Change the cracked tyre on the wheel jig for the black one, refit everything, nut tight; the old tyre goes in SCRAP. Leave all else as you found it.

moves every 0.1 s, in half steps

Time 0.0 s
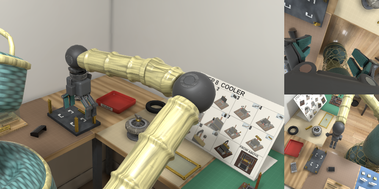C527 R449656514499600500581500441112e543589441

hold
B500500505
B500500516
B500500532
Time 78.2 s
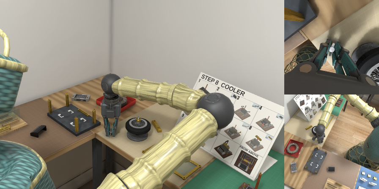C527 R477694540500600499600500501013e566615463

hold
hold
hold
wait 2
R500488500500496500500
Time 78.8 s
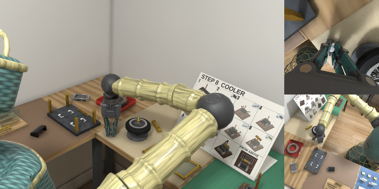C527 R477694540500600499600500502013e566615463

R500474500500494500500
R497450499500490500500
R497428499500486500500
R502412499500482500500
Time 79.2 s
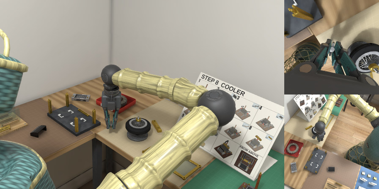C527 R477682540500600499599501511013e566611461

R507406501500480500500
R522414501499478498500
R542430501499476498500
R564454503500474500500
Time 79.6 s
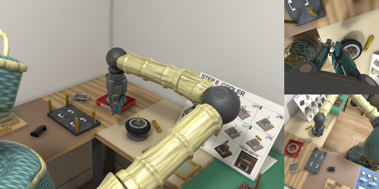C527 R483664540500600500596500529013e567605456

R585474505500474500500
R589490505500476500500
R582498504499480498500
R562508502499484498500
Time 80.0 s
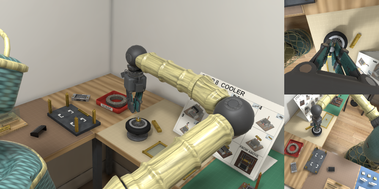C527 R502663541499600499590501545013e575609448

R540518502499488498500e519524488
R520526500499490498500
R507530501500492500500
R500526500
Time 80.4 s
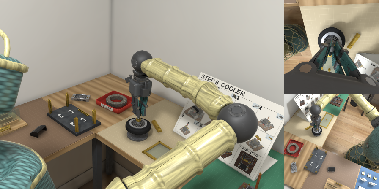C527 R506668541500600499586501551013e578614446

R499520498
R497518499
R498516501
hold
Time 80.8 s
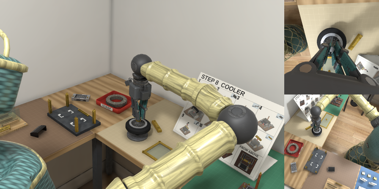C527 R506671541500600499586501551013e579615446

R500506500
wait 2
R500506500500526500500
R500506500500556500500
R500506500500578500500
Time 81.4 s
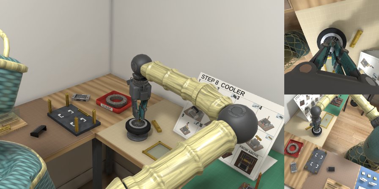C527 R506671541500600499595501532013e579614446

R500506500500594500500
R500506500500602500500
R500506500500604500500
R500506500500604500500
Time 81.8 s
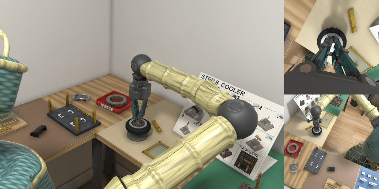C527 R506671541500600499592500460013e577609445

R500506500500604500500e495484498
R500506500500604500500
R500506500500604500500
R500506500500602500500
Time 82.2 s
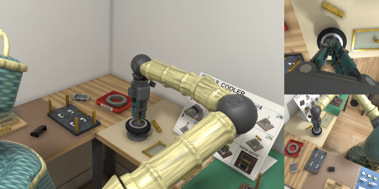C527 R506672541500600499537499407013e575604444

R500506500500602500500
R500506500500604500500
R500506500500604500500
R500506500500604500500
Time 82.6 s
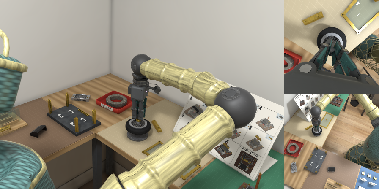C527 R506672541500600499461499408013e573599443

R500506500500604500500
R500506500500606500500
R500506500500608500500e485474496
R500506500502608499500
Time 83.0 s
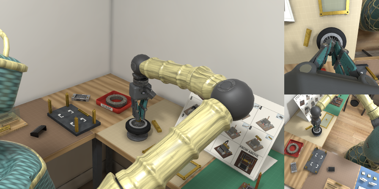C527 R506672541499600499407499464013e570592442

R500506500500608500500
R500506500500608500500
R500506500500608500500
R500506500500608500500
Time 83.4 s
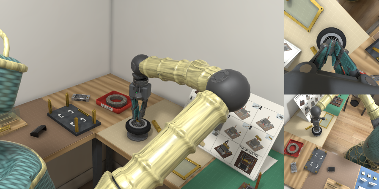C527 R506672541499600500410500543013e565584441

R500506500500608500500
R500506500500610500500
R500506500499612498500
R500506500499612498500
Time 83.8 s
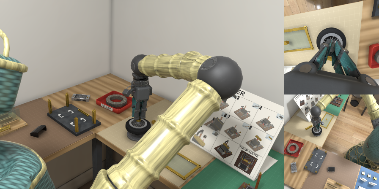C527 R506672541500600500470500596013e557575440

R500506500500614500500
R500506500500614500500
R500506500500616500500
R500506500499612498500
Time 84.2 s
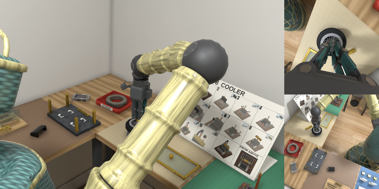C527 R506672541499600500553501585013e545564439

R500506500499590498500
R500506500500564500500
R500506500500534500500
hold
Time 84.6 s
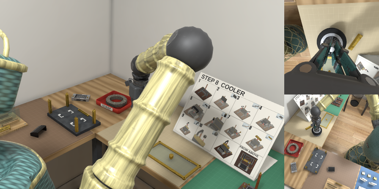C527 R506672541500600500587501549013e535558439

hold
R500506500499500498538
hold
R500504500
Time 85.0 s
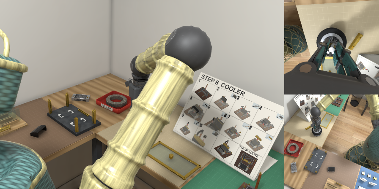C527 R506672541500600499587500549034e535558439

hold
R502498499
hold
R500500500500486500500
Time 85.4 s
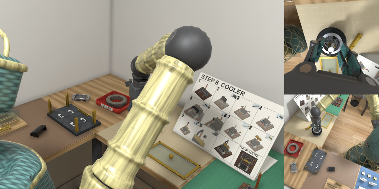C527 R507672541500600499587500549051e535557439

R497498499500442500500
R498500501498400501500
R501502502498384501500
R500500500500384500500
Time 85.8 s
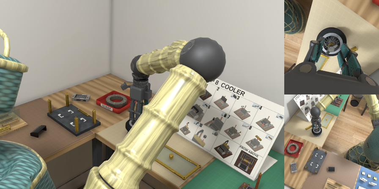C527 R507673541500600499541501591051e547566439

R497498499500386500500
R497498499500390500500
R501500502498392501500
R502500499498392501500
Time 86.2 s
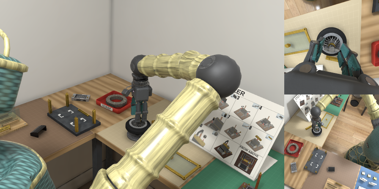C527 R507672541500600499458501591051e558576440

R499500498500394500500
R497500499500394500500
R498500501500394500500
R498500501498394501500
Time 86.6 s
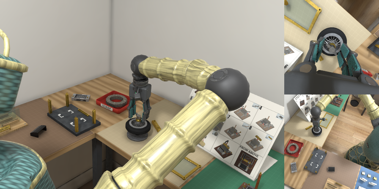C527 R506672541500600500405500531051e565586441

R498500501498394501500
R498500501500394500500
R500500500500394500500
R499500498500396500500
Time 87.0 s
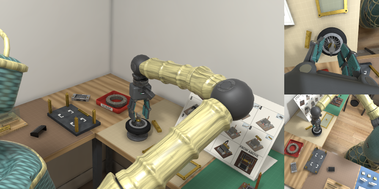C527 R506672541500600499412500452051e570593442

R498500501500398500500
R498500501500400500500
R500500500500400500500
R499500498499398498500e514532507
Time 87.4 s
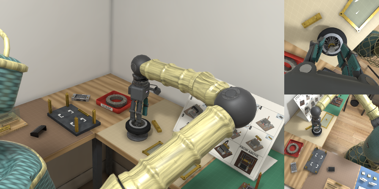C527 R506672541500600500471500404051e574600443

R497500499499398498500
R498500501498398501500
R500498500498398501500
R500500500500398500500
